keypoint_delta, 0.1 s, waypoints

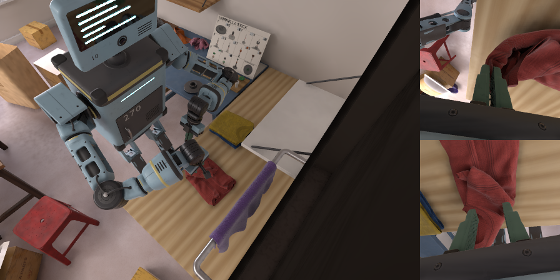R -87 901 501, 2 97 25, -66 20 -72, 37. L -144 925 667, -31 93 -20, 76 12 -63, 4. Base. Camera 1854, -3 81 58, 100 4 0

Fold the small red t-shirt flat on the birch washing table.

R510514518498504493491499498 L497505506498499498505501493 B500500500
